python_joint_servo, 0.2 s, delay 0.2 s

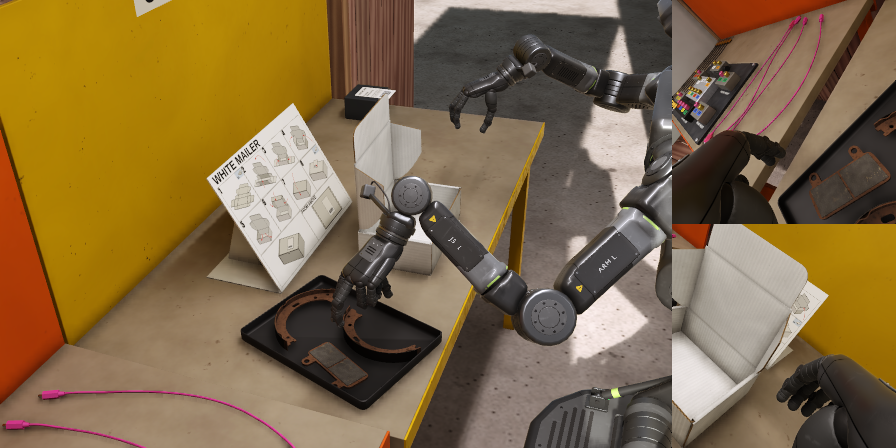R joints 51 55 -30 118 63 -72 29, 499 -211 1012, 14 23 -96, 93 31 21, 48, tips 15 15 125, 21 78 126, 4 78 125, -13 79 122, -27 80 109. L joints 44 41 -9 94 11 -110 53, 518 481 954, 0 1 -100, -50 -87 -1, 96, tips 15 12 123, 24 -105 124, 6 -106 125, -10 -40 67, -21 -39 61. Torso joints 272. Base. Camera 93 1512 1810, 35 -78 -52, -92 -39 -5
right.servo_j([0.885, 0.951, -0.532, 2.051, 1.102, -1.250, 0.513])
right.gripper.move(0.048)
right.move_thumb(0.015, 0.015, 0.125)
right.move_index(0.021, 0.078, 0.126)
right.move_middle(0.004, 0.078, 0.125)
right.move_ring(-0.013, 0.079, 0.122)
right.move_little(-0.027, 0.080, 0.109)
left.servo_j([0.776, 0.715, -0.163, 1.642, 0.184, -1.917, 0.933])
left.gripper.move(0.096)
left.move_thumb(0.015, 0.012, 0.123)
left.move_index(0.024, -0.105, 0.124)
left.move_middle(0.006, -0.106, 0.125)
left.move_ring(-0.010, -0.040, 0.067)
left.move_little(-0.021, -0.039, 0.061)
torso.move(0.272)
base.move(0.000, 0.000, 0.000)

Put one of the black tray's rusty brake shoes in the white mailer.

left.servo_j([0.737, 0.678, -0.211, 1.657, 0.098, -1.879, 1.008])
left.gripper.move(0.062)
left.move_thumb(0.015, -0.009, 0.124)
left.move_index(0.024, -0.081, 0.125)
left.move_middle(0.006, -0.085, 0.125)
left.move_little(-0.021, -0.040, 0.059)
